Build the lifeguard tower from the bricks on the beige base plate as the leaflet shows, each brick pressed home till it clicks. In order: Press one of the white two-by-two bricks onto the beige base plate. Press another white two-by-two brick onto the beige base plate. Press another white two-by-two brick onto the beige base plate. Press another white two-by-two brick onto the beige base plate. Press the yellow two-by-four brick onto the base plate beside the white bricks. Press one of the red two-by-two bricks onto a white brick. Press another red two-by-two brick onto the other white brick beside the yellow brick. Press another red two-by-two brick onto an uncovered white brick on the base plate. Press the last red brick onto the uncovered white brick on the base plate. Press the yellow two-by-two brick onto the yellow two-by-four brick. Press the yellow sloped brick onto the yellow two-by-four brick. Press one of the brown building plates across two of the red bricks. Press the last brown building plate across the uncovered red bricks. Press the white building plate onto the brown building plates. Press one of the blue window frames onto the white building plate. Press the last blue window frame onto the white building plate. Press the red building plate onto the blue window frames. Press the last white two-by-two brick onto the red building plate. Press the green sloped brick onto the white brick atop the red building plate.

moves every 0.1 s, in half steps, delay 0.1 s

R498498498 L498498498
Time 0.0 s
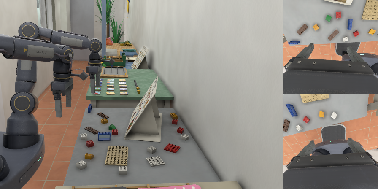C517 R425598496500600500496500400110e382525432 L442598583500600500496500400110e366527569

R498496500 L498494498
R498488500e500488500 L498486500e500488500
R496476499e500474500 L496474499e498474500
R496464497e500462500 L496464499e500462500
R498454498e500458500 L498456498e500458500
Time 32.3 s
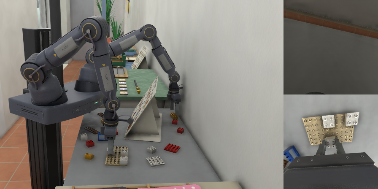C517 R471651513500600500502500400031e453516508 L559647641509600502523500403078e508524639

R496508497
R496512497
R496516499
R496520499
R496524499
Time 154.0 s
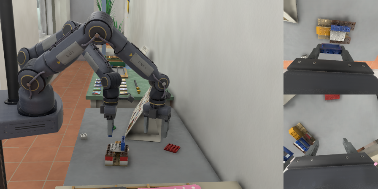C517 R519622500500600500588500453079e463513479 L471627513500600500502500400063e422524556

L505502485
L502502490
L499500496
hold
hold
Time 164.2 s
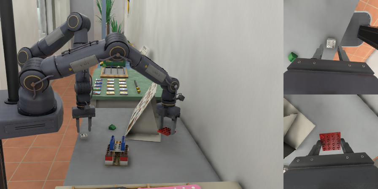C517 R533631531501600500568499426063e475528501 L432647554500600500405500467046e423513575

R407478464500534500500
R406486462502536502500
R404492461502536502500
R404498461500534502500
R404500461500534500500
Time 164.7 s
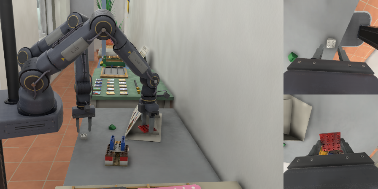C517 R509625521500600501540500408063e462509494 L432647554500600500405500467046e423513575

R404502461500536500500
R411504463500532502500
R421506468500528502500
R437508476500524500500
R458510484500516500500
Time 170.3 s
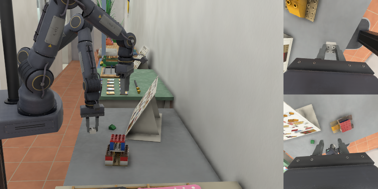C517 R484585535500600500472500404046e432485494 L446639541500600500405500467030e425515579

R517470593500514500500 L558452442500504500500
R514474588500514498500 L559456438500514498500
R512482574500512498500 L559460436500522498500
R508492554500508500500 L559468434500528500500
R505500538502506500500 L560476432498528500500
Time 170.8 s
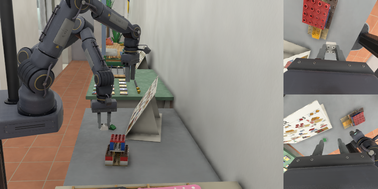C517 R489578559500600500460500408046e438488507 L463627525500600501403500476030e427520574

R502502521 L557490438498526498500
L549500446500522498500
L535506464500514498500
L523508478
L512506490498502498500
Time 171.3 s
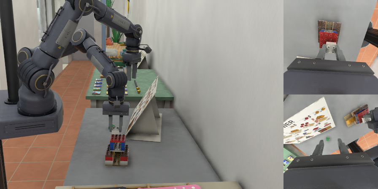C517 R490578564500600500458500409046e439490511 L477625509499600501400499498030e430534563

L503502494
L500498498
hold
hold
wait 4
L498506502
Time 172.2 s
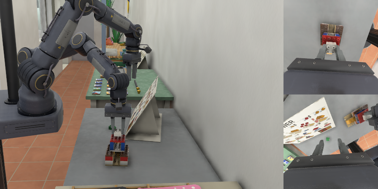C517 R490578564500600500458500409046e439490511 L479626508500600500400500499030e431536562

L498512502
L497512504
L498508502
L498510502
L498512502
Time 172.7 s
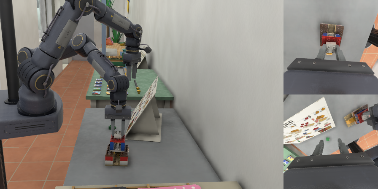C517 R490578564500600500458500409046e439490511 L479629508500600500400500498030e431538562

L498514502
L498518502
L498516502
hold
L498510502
L498504502
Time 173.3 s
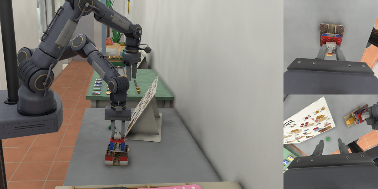C517 R490578564500600500458500409046e440490511 L479629508500600500400500499030e431539561

hold
hold
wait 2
L498504502500500500516
hold
hold
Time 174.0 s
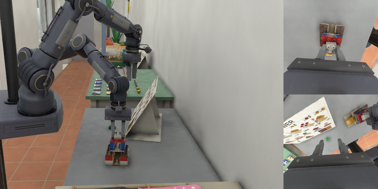C517 R490578564500600500458500409046e440490511 L479629508500600500400500499031e431539561

hold
hold
hold
L498488502
L498472502
L492460509
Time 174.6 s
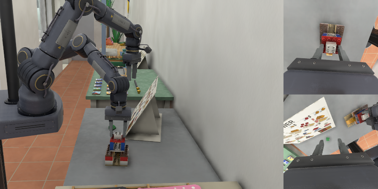C517 R490578564500600500458500409046e439490511 L479629508500600500400500498046e431538562

L481454527e497456536
L468458551
L456468571
L447478584
L447482586
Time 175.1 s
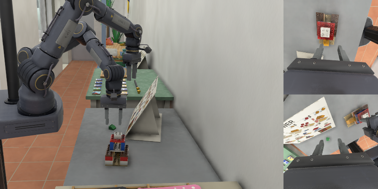C517 R490578564500600500458500409046e440490511 L472619520501600500400501499046e429525573

L445482587
L445484583
L447484584
L447486586
L445486587
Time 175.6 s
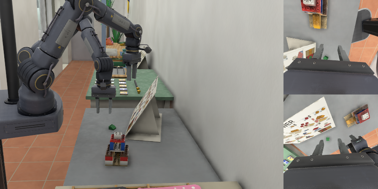C517 R490578564500600500458500409046e439490511 L458615543501600500400501498046e421509591

L445484585
R491502506 L443484583
R481506515 L441482582
R466512528 L439480582
R453518542 L440480578
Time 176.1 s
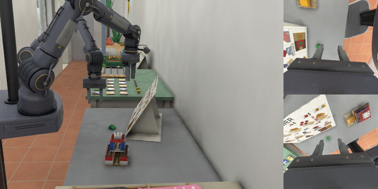C517 R488579566500600500458500409046e439490512 L443611566501600500400501499046e408498608

R445528553 L437476573
R438534557 L432470568
R441546554 L429466554
R451560545 L432466534
R461576535500500500500 L443476522
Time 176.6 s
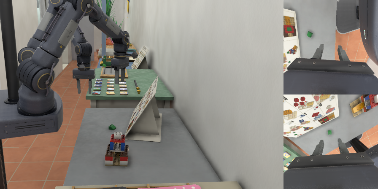C517 R473589580500600500458500409046e437491521 L425603583501600500400501499046e387489620

R471584525 L461494511
R478588518 L479504504
R483590513 L490502500
R486592510
R488594508
